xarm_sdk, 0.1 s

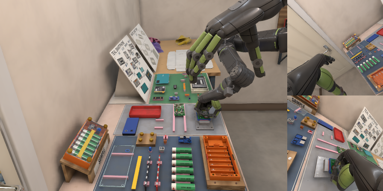R 394 -157 865, 6 -2 -100, 91 -41 6, 1, tips 18 35 106, 19 57 108, 7 43 68, -10 41 61, -21 40 55. L 419 275 1214, 0 0 -100, -100 0 0, 96, tips 15 12 123, 21 -106 124, 4 -106 125, -13 -107 122, -28 -104 102. Base. Camera 507 700 1368, 14 -90 -42, -99 -12 -7
right.set_servo_cartesian([394.5, -157.1, 865.2, 176.4, -0.6, 65.7])
right.set_gripper_position(6)
right.move_thumb(18.1, 34.6, 105.7)
right.move_index(18.9, 57.1, 107.7)
right.move_middle(6.7, 43.4, 68.4)
right.move_ring(-10.3, 41.3, 60.6)
right.move_little(-21.2, 40.1, 54.8)
left.set_servo_cartesian([419.2, 274.9, 1214.0, 179.9, -0.1, -90.0])
left.set_gripper_position(850)
left.move_thumb(15.1, 12.0, 123.1)
left.move_index(21.1, -105.7, 124.2)
left.move_middle(4.0, -106.2, 125.3)
left.move_ring(-12.5, -106.9, 121.5)
left.move_little(-28.1, -104.4, 102.2)
base.move(0.0, 0.0, 0.0)

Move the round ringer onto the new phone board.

right.set_servo_cartesian([393.6, -155.0, 864.3, 176.9, -1.6, 65.7])
right.set_gripper_position(0)
right.move_thumb(18.4, 36.5, 104.9)
right.move_index(19.2, 55.1, 106.7)
right.move_middle(6.7, 43.4, 68.3)
right.move_ring(-10.5, 41.5, 60.6)
right.move_little(-20.7, 40.0, 54.5)
left.set_servo_cartesian([419.2, 274.8, 1214.0, 179.9, -0.1, -90.0])
